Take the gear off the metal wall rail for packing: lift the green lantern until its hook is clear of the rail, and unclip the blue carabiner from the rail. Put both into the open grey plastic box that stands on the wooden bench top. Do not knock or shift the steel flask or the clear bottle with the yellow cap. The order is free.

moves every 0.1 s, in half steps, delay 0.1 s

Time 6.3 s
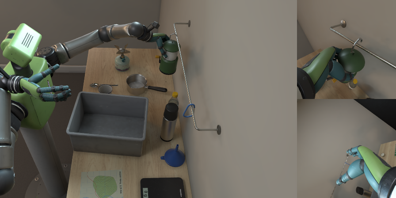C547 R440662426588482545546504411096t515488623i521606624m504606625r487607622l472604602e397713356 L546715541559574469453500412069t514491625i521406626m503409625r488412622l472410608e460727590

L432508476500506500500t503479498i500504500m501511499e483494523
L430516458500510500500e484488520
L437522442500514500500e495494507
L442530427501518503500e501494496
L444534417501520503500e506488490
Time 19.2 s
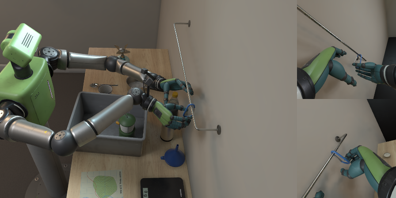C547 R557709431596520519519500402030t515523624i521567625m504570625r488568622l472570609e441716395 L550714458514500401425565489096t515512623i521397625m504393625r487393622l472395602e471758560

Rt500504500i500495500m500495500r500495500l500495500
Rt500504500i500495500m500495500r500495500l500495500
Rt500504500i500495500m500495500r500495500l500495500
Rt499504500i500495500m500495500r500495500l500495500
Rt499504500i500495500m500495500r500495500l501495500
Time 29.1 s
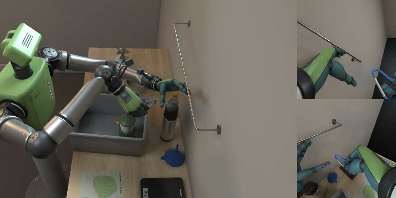C547 R516710438556578526547496412000t512543623i520548625m504549625r488546621l472549609e426702383 L545708451514499401425565489096t515512623i521394624m504393625r487393622l472395602e471761556

R424556535483476521500m500495497r500499500 L470442585
R425560540483476521500 L472448584
R430562542486482520500r500498499 L475452576r501496498
R433564547488486519500i498490496 L473452571
R438564556491492518500e519494524 L481468555
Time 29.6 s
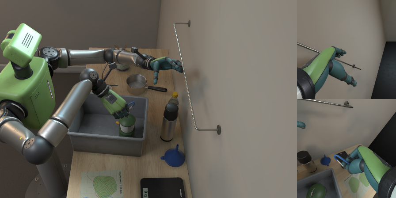C547 R493728448532592522568494427000t513543623i522547624m504549624r488546621l472549609e425704380 L537693475514499401425565489096t515512623i521394624m504393625r488393622l472397603e467754577

R442566557494496517500t505519492e514476535 L488480536
R447568559496500516500e521478546 L493490519r500500501
R452568563499506515500r501498499e525478557
R455570566499510513500t504514494m501496498e529476569
R456570569500512511500t504516493i495490495e536490574
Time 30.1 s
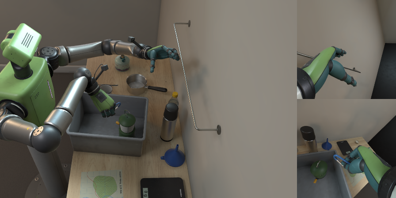C547 R477747464518597518570500429000t514544623i524546624m504549624r487545621l472549609e430699390 L533688484514499401425566489096t515512623i521394624m504393625r488393622l472396602e464747586

R460570566502512511500t504517493i495489495e543510572
R463576563502512511500t504514494i496490495
R468578554501512509500t505512496i499490496m500496498
R471584547502510507500t506511496i500490496r500501500
R481588533502506505500t504508498i500492497m500497499r500502501
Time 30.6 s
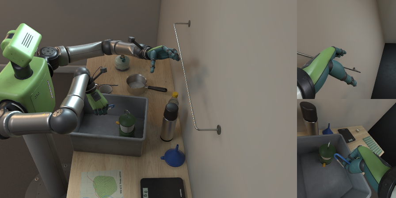C547 R467765480511598517562506422000t512544623i520549625m504550625r488544620l472549609e441702411 L533688484514499401425566489096t515512623i521394624m504393625r488393622l472396602e464747586

R487590523501504503500t504510496i500491496r500501501
R492592514501502503500t504511495m501496498
R495592507t504509496m501497498
R497590501t503506498i499496498m501498498r500504500l500504500
R497590501t503508497i499495497m500497498e518560515
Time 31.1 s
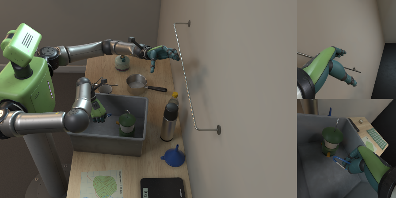C547 R462792487508598517557510419000t513544622i521549625m504550625r488545621l472549609e449715420 L533688484514499401425566489096t515512623i521394624m504393625r488393622l472396602e464748586

R500588500t504511496i499493497e515564512
R500584500t504512496m500496498
R500572500t504513495i499491497m501495498r500500499
R500554500t504515494i499489496r500499499e506548502
R498528499t504515493i498485494m501494497l500496500e503534497
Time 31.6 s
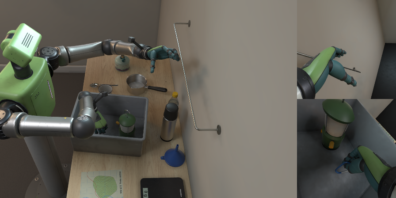C547 R462814487508598517557510419000t513545622i521550625m503550625r488549621l472553609e453731424 L533688484514499401425566489096t515512623i521394624m504393625r488393622l472396602e464748586

Ri498489495l500501500e501514496
Rt504513495i498492496m501495497l500501500
Rt504508497i498493497m501496498r500501501l500499500
Rt504504499i499498499m500497499l500501500
hold
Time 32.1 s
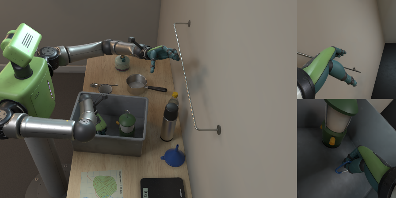C547 R462819487508598518557510419000t513546622i522549625m504551625r488549621l472552609e453735424 L533688484514499401425566489096t515512623i521394624m504393625r488393622l472396602e464748586

R500498500t503505498i499496498
hold
R500498500t503506498i499494498
hold
Rt503507498
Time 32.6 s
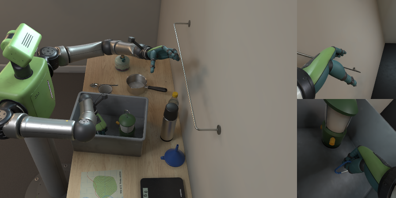C547 R462819487508598517557510419000t513545622i521550625m503551626r488550621l472553609e453735424 L533688484514499401425566489096t515512623i521394624m504393625r488393622l472396602e464748586

Rt503505499i499495498
R500504500
R500512500t503504498i500496498
R500516500
R500512500t503505498i500495498e501520498
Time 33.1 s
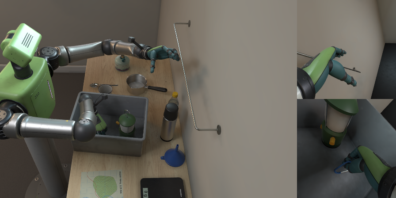C547 R462820487508598517557510419000t512545623i521550625m503551626r488550621l472553609e453736424 L533688484514499401425566489096t515512623i521394624m504393625r488393622l472396602e464748586

R500508500t503502499i499498499m501500499r499502500l500502500e500520494
Rt503491501i500510501m500510500r499512501l499510501e500512496
Rt502478502i500519501m500520500r499523501l499518501
Rt502474502i501521500m500522500r500518500l500519500
Ri500516499r501510499l501511500
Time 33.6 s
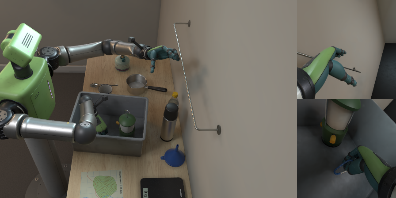C547 R462822487508598517557510419000t514542623i521554626m504555625r487556622l472559610e453739423 L533688484514499401425566489096t515512623i521394624m504393625r488393622l472396602e464748586

Ri499509499r501507499l501508499
hold
Rm500501500
hold
Rl500501500
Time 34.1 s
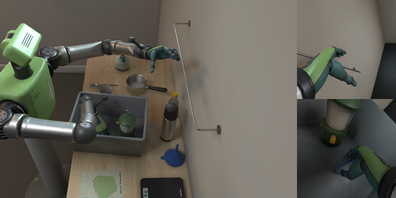C547 R462822487508598517557510419041t515518624i521575625m504575625r488575621l472577609e453739423 L533688484514499401425566489096t515512623i521394624m504393625r488393622l472396602e464748586

hold
hold
R500478500t500499500i500502500m500502500r500502500l500502500
R500452500t500497500i500504500m500503500r500503500l500503500
R499430497t500496500m500504500r500504500l500504500
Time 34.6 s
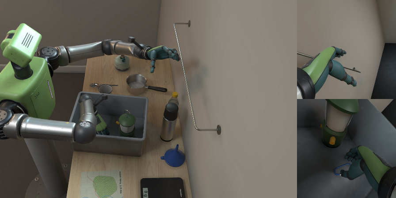C547 R462818487508598518557510419043t515518624i521576625m504576625r488576621l472579609e453738423 L533688484514499401425566489096t515512623i521394624m504393625r488393622l472396602e464748586

R500416496t500497500l500502500
R501408498t500496500i500504500m500504500r500504500l500504500
R499406497t500498500i500503500m500502500r500502500l500502500
R499406497t500495500i500506500m500505500r500505500l500505500
R500406496t500498500i500502500m500502500r500502500l500501500e478418491
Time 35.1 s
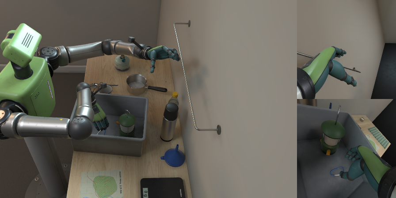C547 R462797487508598518557510419053t515513624i521581625m504581625r488581621l472584609e451724419 L533688484514499401425566489096t515512623i521394624m504393625r488393622l472396602e464747586

R500406496t500494500i500505500m500506500r500506500l500505500e472414494
R499404497t500498500i500501500m500502500r500502500l500501500e469420492
R501408498t500494500i500506500m500506500r500506500l501505499e466424493
R501418498t501498500i500502500m500501500r500501500l501500500e461424496
R499436497t501495500i500505500m500505500r500505500l500506498e467442496
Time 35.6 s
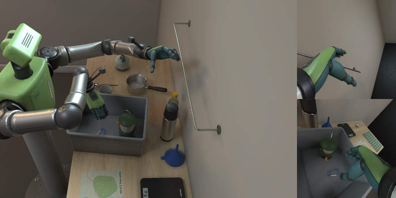C547 R461771486508598517558510419063t514508624i521586625m504586625r488586621l473587610e443703416 L533688484514499401425566489096t515512623i521394624m504393625r488393622l472396602e464747586

R499456497
R501476498t500497500
hold
hold
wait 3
R500502500
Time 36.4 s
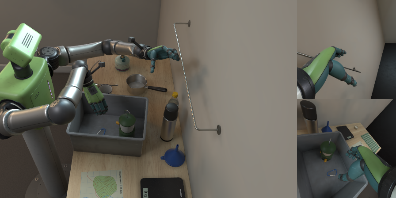C547 R461761485508598517558510419073t515503624i521590625m504591625r488591621l473593608e438695415 L533688484514499401425566489096t515512623i521394624m504393625r488393622l472396602e464748586

hold
hold
hold
hold
hold
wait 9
